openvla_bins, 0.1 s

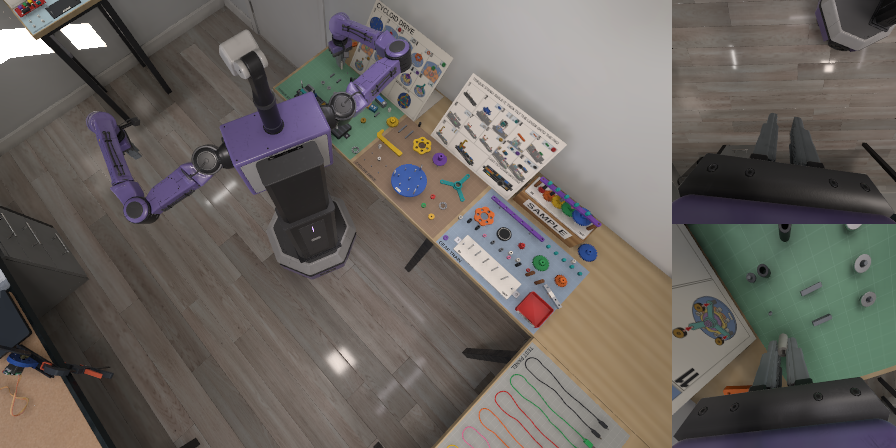R 22 -751 1654, 4 31 95, -89 44 -11, 13. L -806 -285 1435, 3 31 95, 51 81 -28, 21. Base. Camera 1374, -4 -31 -95

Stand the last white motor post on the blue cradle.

128 127 122 128 128 128 19 128 128 128 128 128 128 56 128 128 128
